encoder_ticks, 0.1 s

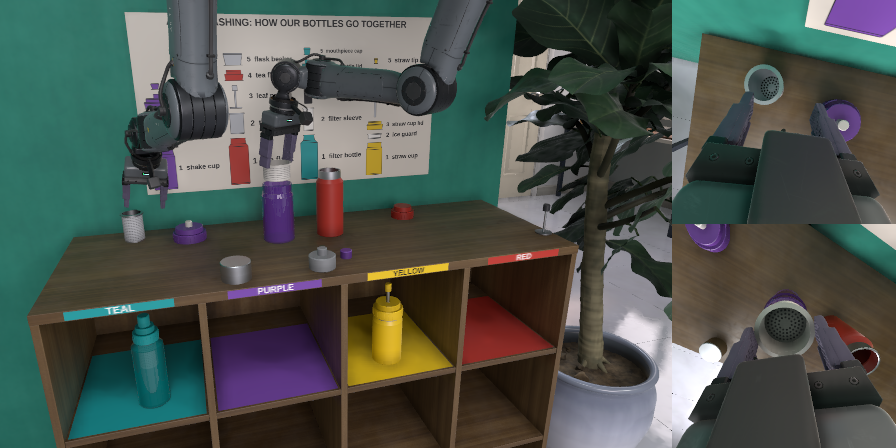R joints 14 -7 -32 84 -40 -86 35, 440 71 1111, 16 13 -98, 62 -78 0, 74. L joints 2 1 16 80 2 -54 -16, 513 398 1010, 44 16 -88, 7 -99 -14, 74. Torso joints 768. Base. Camera -792 275 1354, 91 -26 -32, -28 -96 0
2205,1965,1679,2999,1598,1069,2443,74,2073,2062,2235,2957,2067,1428,1867,74,768,0,0,2048

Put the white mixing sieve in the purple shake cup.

2204,1965,1680,2999,1598,1068,2443,64,2192,2067,2306,2840,2110,1352,1939,74,768,0,0,2048
